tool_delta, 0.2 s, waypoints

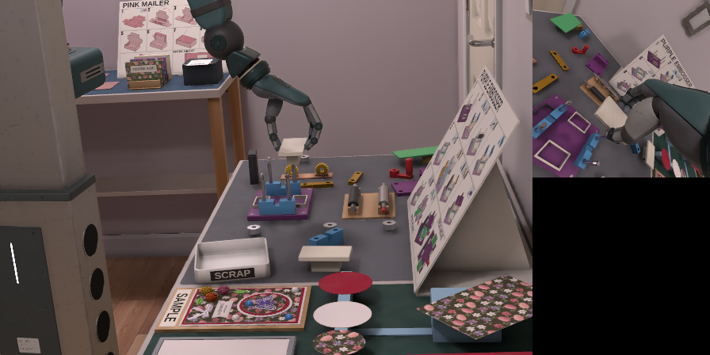R 18 449 1643, 1 99 -11, 99 -2 -12, 42, tips 16 17 124, 23 74 126, 6 74 125. Base. Camera 591, -2 30 95, 100 8 0

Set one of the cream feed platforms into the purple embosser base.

R499500500500500500486t501516497i499491499m500492498 B525500500
